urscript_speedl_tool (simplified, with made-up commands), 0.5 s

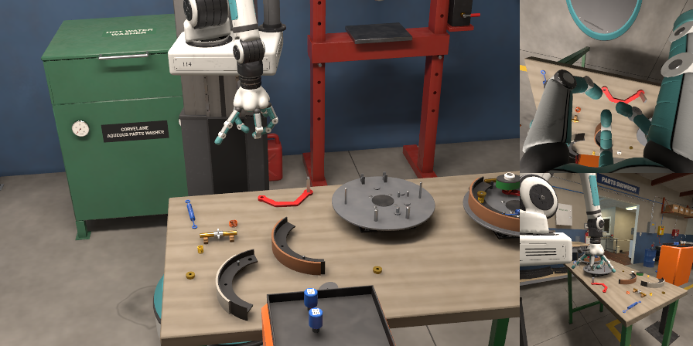R -52 834 1756, 0 100 0, 80 0 -60, 30, tips 0 -23 132, 113 -36 129, 13 19 132, -14 18 132, -113 -36 129. Base. Camera 1006, -2 48 88, 100 4 0

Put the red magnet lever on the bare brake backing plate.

speedl(in_tool([-0.002, 0.004, 0.002, 0.01, 0.00, 0.00]), a=5)
rq_move(207)
set_thumb([0.000, 0.000, 0.000])
set_index([0.000, 0.000, 0.000])
set_middle([0.000, 0.000, 0.000])
set_ring([0.000, 0.000, 0.000])
set_little([0.000, 0.000, 0.000])
set_base([0.144, 0.214, 0.004])
